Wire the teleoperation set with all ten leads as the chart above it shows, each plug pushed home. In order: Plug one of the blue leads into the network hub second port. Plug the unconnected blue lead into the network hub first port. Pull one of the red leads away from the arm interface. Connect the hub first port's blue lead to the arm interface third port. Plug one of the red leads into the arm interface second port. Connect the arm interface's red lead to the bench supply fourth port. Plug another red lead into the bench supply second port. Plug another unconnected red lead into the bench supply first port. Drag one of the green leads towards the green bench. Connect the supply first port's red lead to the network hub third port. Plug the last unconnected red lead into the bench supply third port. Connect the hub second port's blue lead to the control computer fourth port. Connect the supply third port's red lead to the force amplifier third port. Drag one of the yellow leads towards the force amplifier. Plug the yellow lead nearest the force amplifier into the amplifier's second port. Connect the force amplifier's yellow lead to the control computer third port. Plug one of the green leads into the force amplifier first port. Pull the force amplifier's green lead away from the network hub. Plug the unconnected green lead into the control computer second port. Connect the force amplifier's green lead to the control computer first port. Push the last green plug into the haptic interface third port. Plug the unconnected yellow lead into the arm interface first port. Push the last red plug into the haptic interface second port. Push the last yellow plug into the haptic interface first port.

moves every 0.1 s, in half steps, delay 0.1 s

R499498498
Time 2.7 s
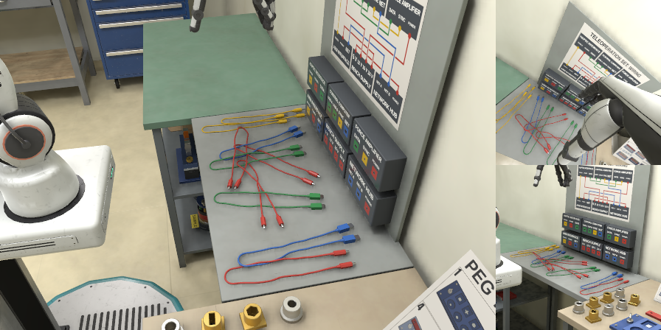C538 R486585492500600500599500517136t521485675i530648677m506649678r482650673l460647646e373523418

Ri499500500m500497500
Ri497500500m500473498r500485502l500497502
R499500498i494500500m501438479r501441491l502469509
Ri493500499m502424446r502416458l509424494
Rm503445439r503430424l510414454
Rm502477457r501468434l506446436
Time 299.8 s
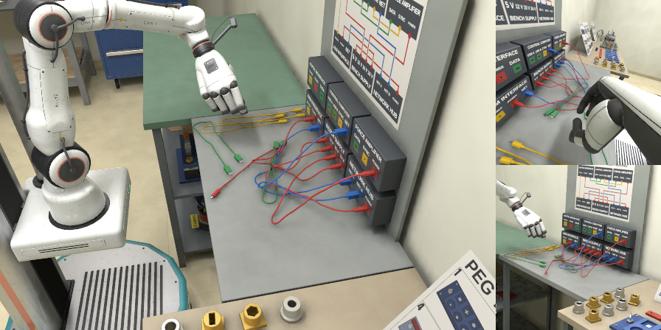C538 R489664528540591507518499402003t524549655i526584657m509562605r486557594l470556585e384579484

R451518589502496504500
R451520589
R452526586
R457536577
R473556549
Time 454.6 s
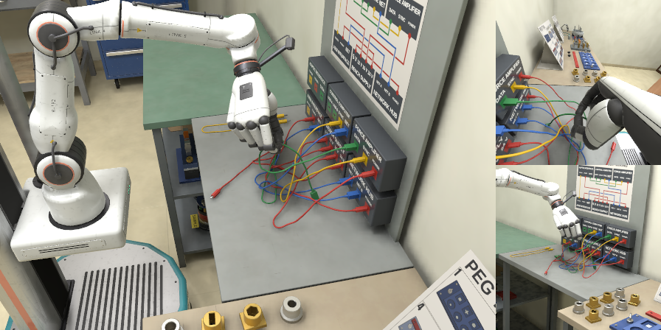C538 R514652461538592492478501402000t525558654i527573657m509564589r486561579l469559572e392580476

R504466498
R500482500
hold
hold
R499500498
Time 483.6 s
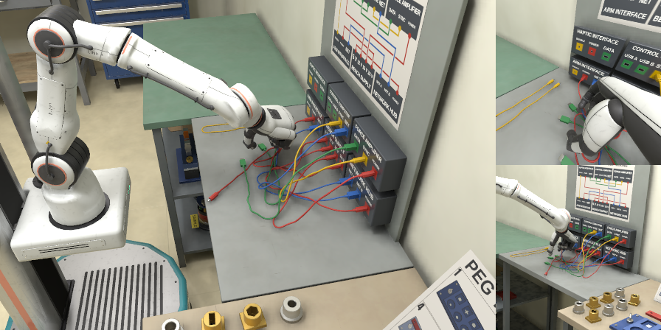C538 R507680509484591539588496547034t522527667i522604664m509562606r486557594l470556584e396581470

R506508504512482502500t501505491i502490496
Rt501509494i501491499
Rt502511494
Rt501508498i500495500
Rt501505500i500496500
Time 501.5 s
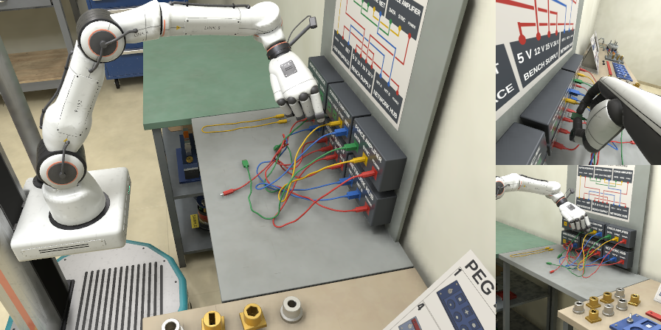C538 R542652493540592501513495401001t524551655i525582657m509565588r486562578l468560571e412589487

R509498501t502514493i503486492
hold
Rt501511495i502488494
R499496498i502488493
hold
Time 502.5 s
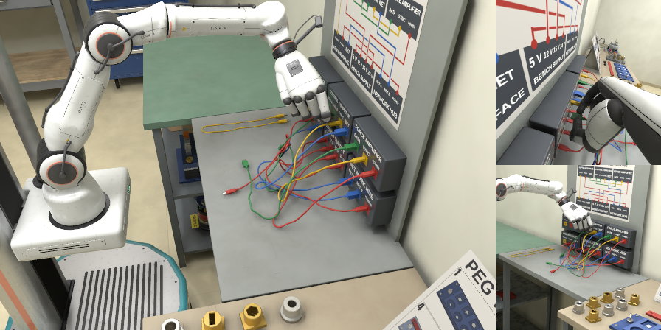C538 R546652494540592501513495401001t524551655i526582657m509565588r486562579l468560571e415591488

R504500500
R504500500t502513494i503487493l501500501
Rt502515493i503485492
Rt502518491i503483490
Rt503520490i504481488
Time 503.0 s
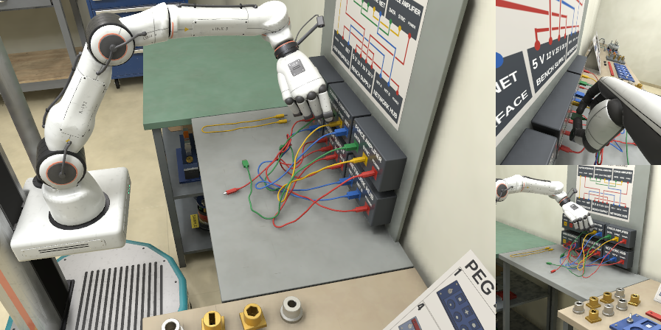C538 R547652494540592500512495401001t524551655i526582657m509565588r486562579l469560572e416592488

Rt504522488i505479486
Rt504525487i505476485
R502500499
hold
R504500500
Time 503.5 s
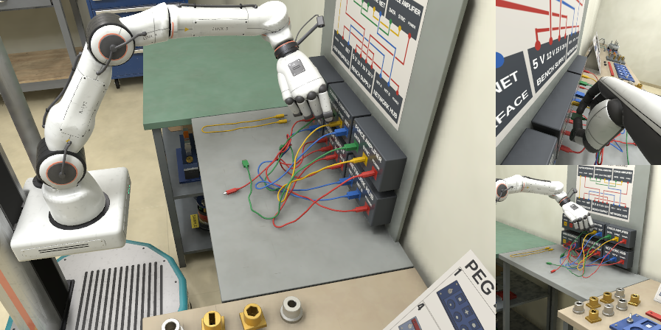C538 R547652494540592500512495401001t524551655i526582657m509565588r486562579l469560572e416592488

hold
R504500500
hold
hold
R503500501503498503500
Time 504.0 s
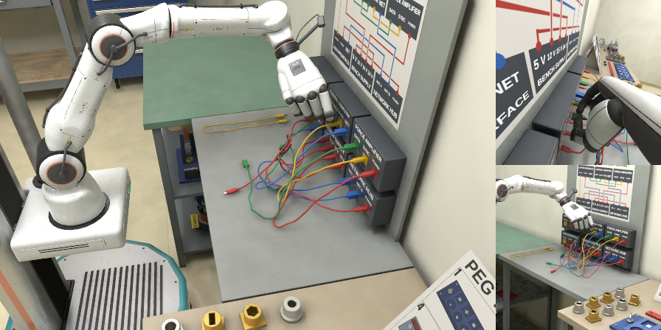C538 R547652494540592500512495401001t523551655i526582657m509565588r486562579l469560572e417592488

R502500499507498506500
R502500499507498506500
R502500499507500506500
hold
R503502501
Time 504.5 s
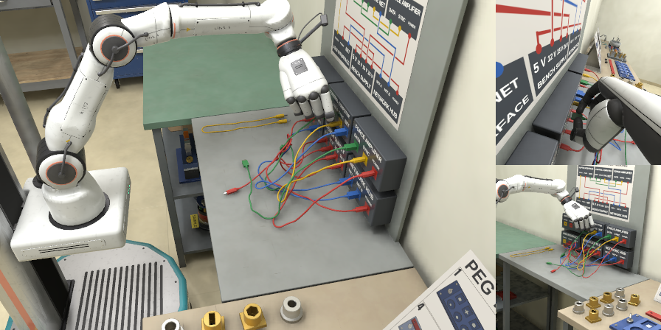C538 R547652494537593504513499401001t523551655i526582657m509565588r486562579l469560572e418593488

hold
Rt506524486
hold
hold
R503502501502504499500
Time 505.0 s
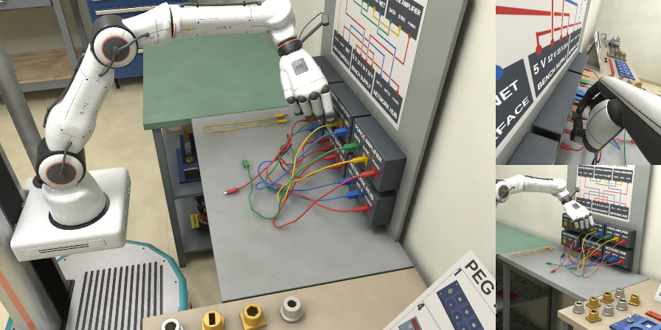C538 R547652494536593505513500401001t523551655i526582657m509565588r486562579l469560572e418593488

R502502504502508499500
R500502504503510501500
R500502504504512500500
R502500504504510500500
R503500501
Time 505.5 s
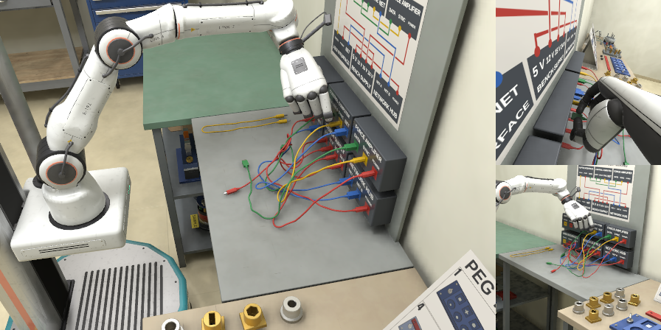C538 R547652494537593503505501400001t523551655i527582657m509565588r486562579l469560572e420595489

hold
hold
R502500499504500500500
R502500499507498501500
R502500499510496502500
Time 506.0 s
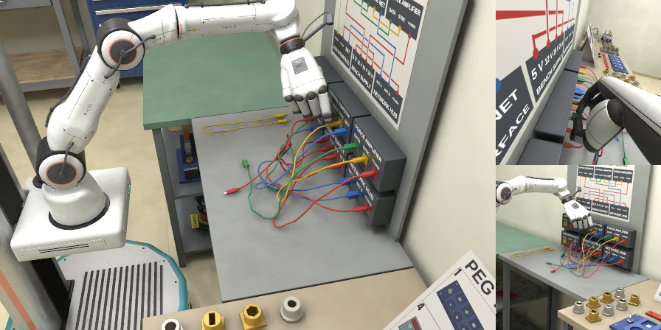C538 R547652495537593504502503400001t523551655i527582657m509565588r486562579l469560572e421596489

R502500499510496502500
hold
R504502498
R504502500503498501500
hold
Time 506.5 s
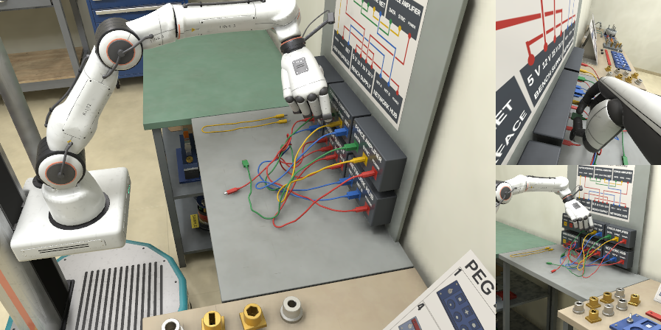C538 R547651495536593509504508400001t524551655i526582657m509565588r486562579l469560572e421595488

hold
R500502500
R497502499
R497502497497496499500
R495502498492492497500t506525486i504477485
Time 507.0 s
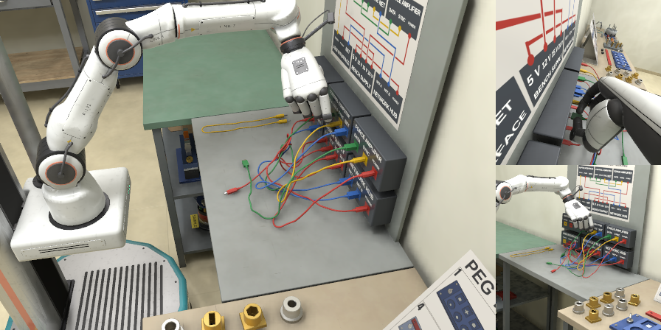C538 R547651495535593509504508400001t524551655i527582657m509565588r486562579l469560572e420595488

R496502500492494497500
R497500499
hold
Rt503521488i504481488
Rt503517491i503485491m500500498r500501498l500501498
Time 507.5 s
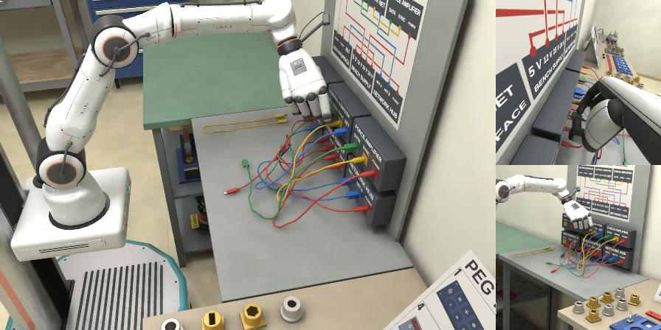C538 R546652495537593506508503400001t526551655i526582657m509565588r486562579l469560572e418593488

Rt502513494i502489494
Rt502512494m500500499r500500499l500500499
R497498499m500500501l501499501
R495498498
R492498497501494497500
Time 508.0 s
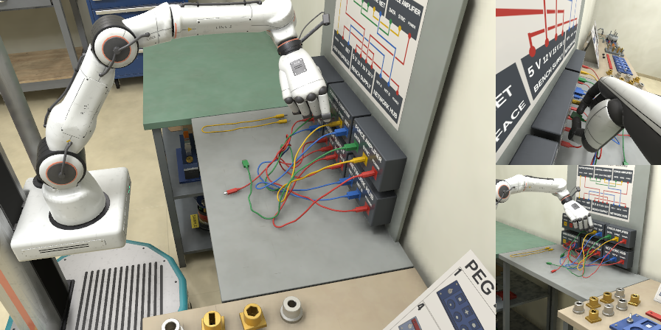C538 R546652494537593506508504400001t527551655i526581657m509565587r486562578l468560571e418593488

R495500498504482494500
R497500497506482493500t501513493m500500501r499500501l501500501
Rt501516492i503486493
R499500498501498497500t501512494i502490495
R502500499500498500500t501515492i503488493
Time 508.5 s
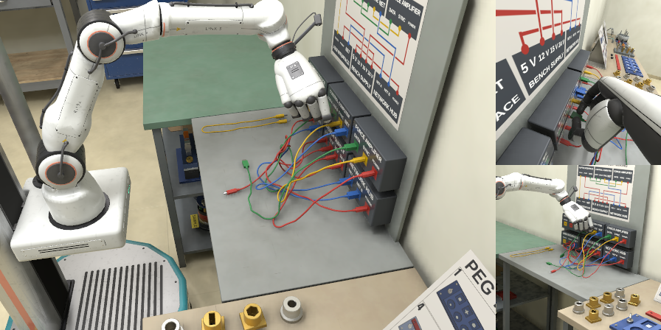C538 R545652495539591512518506402001t527550655i526581657m509565588r485562579l469560572e412589485

R502500499t501517491i503485492
Rt501520489i503483490
Rt502522488i503481489
Rt502523487i504480488
Rt502524486i504479487
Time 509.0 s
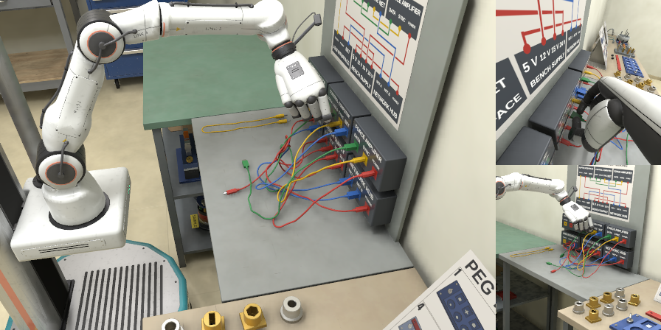C538 R546652495539591512518505402001t527550655i526581656m509565589r485562579l469560572e412589485

R500500496t502526485i505478487
R499500494
R502502495
R506502498
R508502499
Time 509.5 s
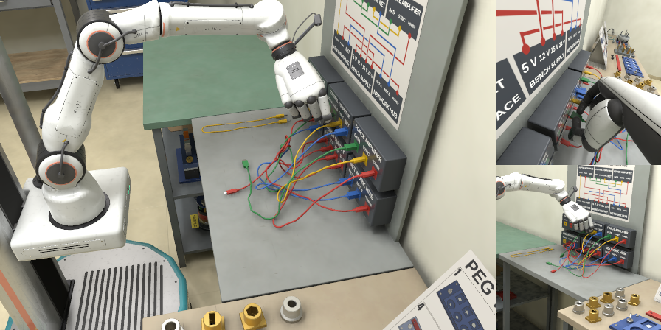C538 R546652495539591512518505402001t527550656i526581656m509565589r485562579l469560572e412589485

R510502498
hold
R507504497
hold
hold
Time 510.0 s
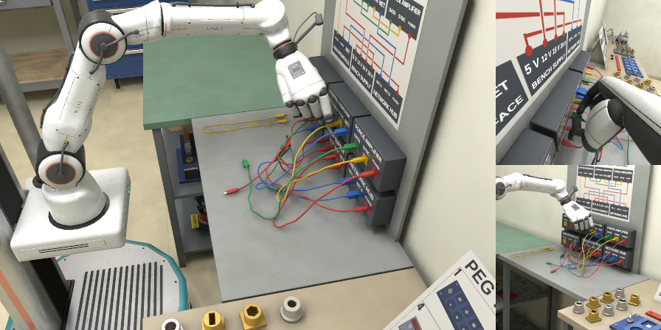C538 R547652495540591512518505402001t527550656i526581656m509565589r485562579l469560572e413590485

R505504496500498500500
R507504495497498499500
R508504494497498499500
R510504493498498501500
hold
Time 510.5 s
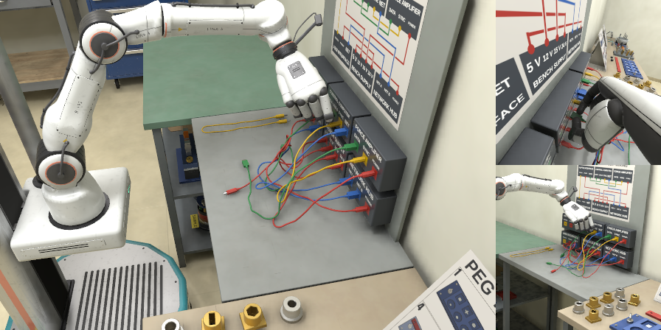C538 R547652495540591510518502402001t527550656i526581656m509565589r485562579l469560572e413590486

hold
hold
R507506497497502499500
R509504496495506498500
R510504498495508498500
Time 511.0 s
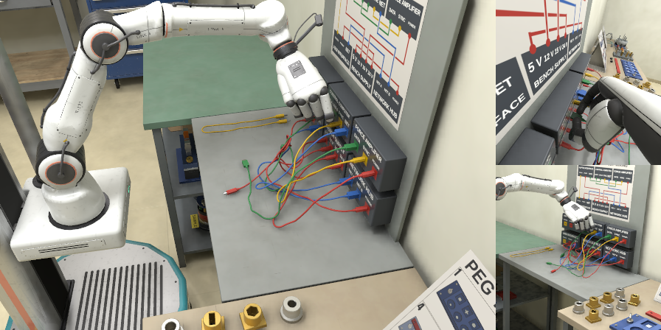C538 R547652494541591508518500402001t526550656i526581657m509565589r485562579l469560572e414590486

R510504498496506500500
R510504498
R512504497
hold
Rt505524486i505477485
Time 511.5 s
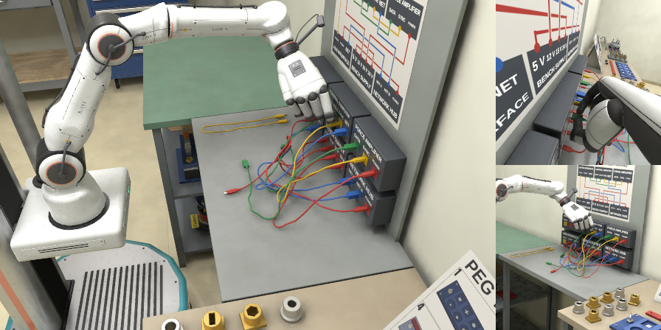C538 R548652494542591502513497401001t523551655i525582657m509565589r485562579l469560572e416592488

hold
hold
hold
R509506501502498499500
R509506501502498495500
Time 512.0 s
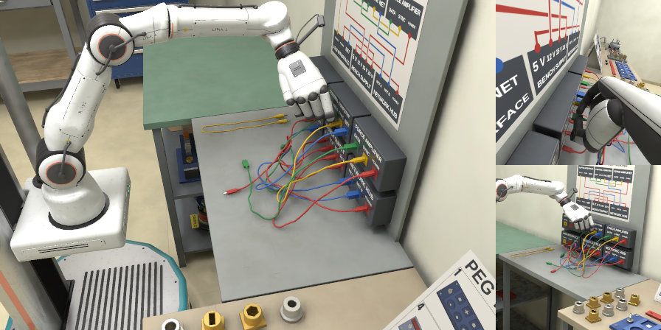C538 R548652494542591502513497401001t523551655i526582657m509565589r485562579l469560572e416592488

R510508502502498495500
R512508502502498495500
R512508503502500495500
R514508503
hold
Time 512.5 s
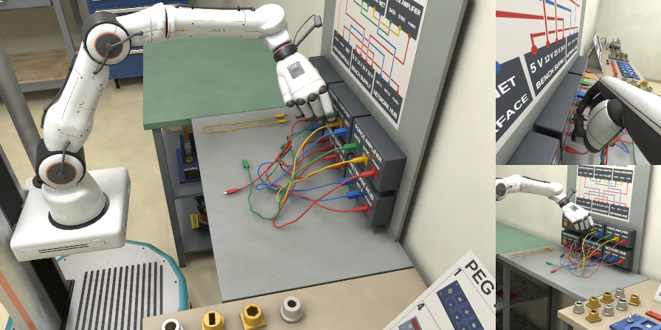C538 R549652494547588503512496401000t520552654i526582658m509565589r485562579l469560572e415591488

R512508502
hold
hold
hold
R508510503
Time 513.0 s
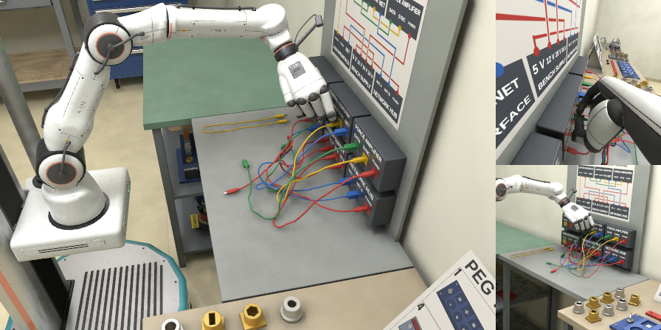C538 R550652494547588503512496401000t520552654i526582658m509565589r485562579l469560572e415591488

R509512505
hold
R509510507
hold
hold
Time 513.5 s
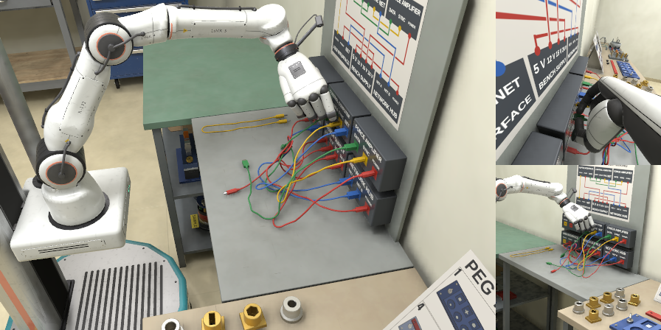C538 R550652495547588502512496401000t521552654i526582658m509565589r485562579l469560572e416592488

hold
R509510505503494501500
R511512504503492501500
R511512504503492501500
R511512506501492502500
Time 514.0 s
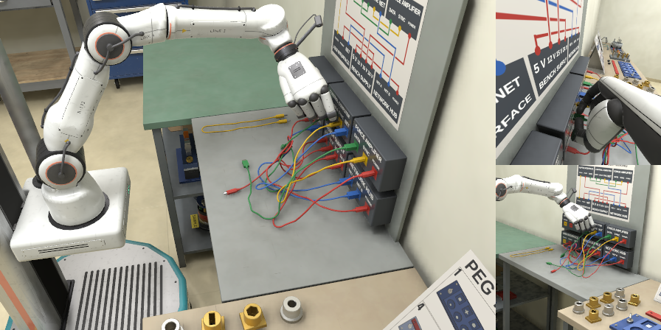C538 R550652495547588504514497401000t521552654i526582658m509565589r485562579l469560572e415591488

hold
hold
hold
Rt503512494i502487493
R511512504t499500500i500499500l500500501
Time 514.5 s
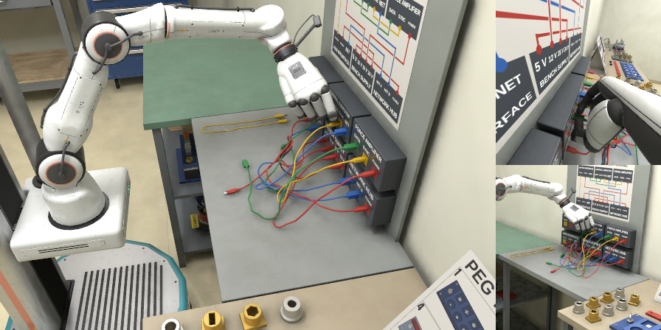C538 R550652495547588504516496401001t521552654i526583657m509565589r485562579l469560572e414591487

Rt500499500i500501500l500500501
Rt501498500i500502500l501500500
Rt501497500i500503500l501500500
Rt500496500i500503501
Rt501496500i500505501m500498506r501497504l501497503
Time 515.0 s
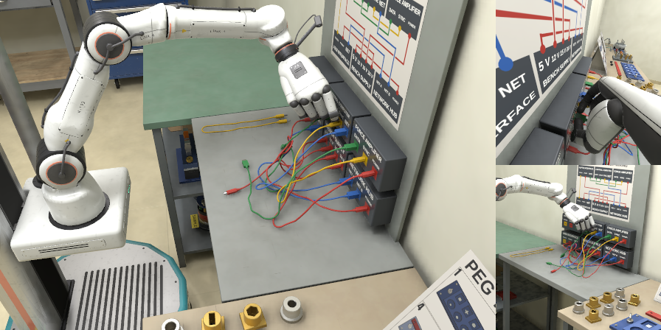C538 R551652496547588504517496401004t522549654i525584656m509565589r485562580l468560572e415591488

Rt502497500i499505501m500499508r500498504l500499505
Ri499505501m500499508r500497509l501499506
Ri499505501m500500509r500499506l501499503
Rt502499501i499505502m500500504r500499503l502497505
Rm500500503r500500503l501498504
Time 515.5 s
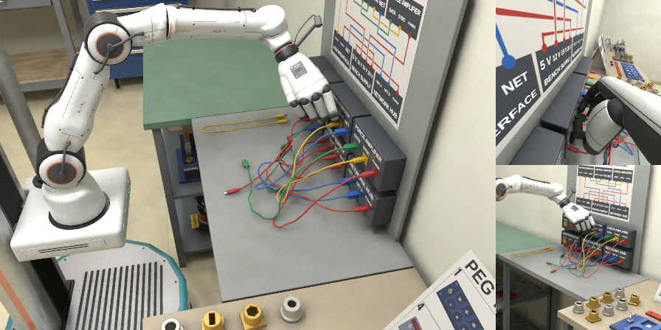C538 R551652496547588504517496402007t522546654i525586655m509563600r486558588l469557579e415591488

R500510496t503499501m500500503l501499505
R498510494i499505503r500500503
R495506493t503498501m500500503r500500503
R491502493m500500502
R479496492t502499501r500499502
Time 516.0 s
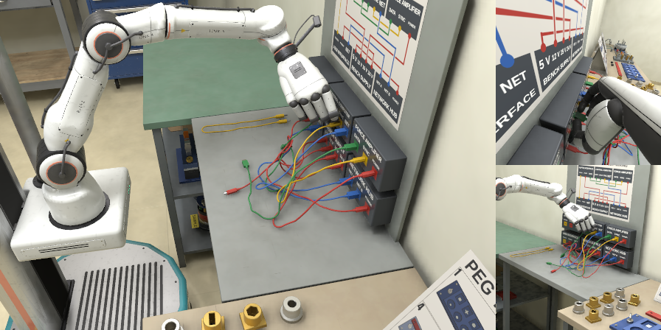C538 R550652496547588504518496402008t525546655i525587656m509562604r486558593l470555584e414591487

R462486488t500500501i499504502
R453478487t499501500
R452474490i500499499
R464480492i500497498
R482490495i500497498
